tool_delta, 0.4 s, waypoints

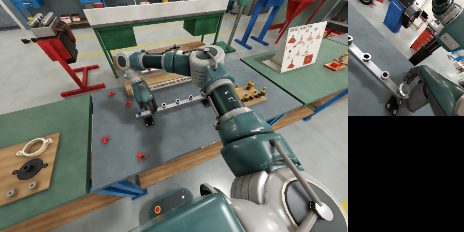R -118 444 386, 1 100 0, 53 -1 -85, 45, tips 15 17 124, 24 77 125, 6 77 125, -10 41 66, -22 39 60. Base. Camera 551, 0 80 59, 100 0 0

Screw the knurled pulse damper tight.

R501499499501501498500t500500500i500501500m500500500r500500500l500500500 B500500500
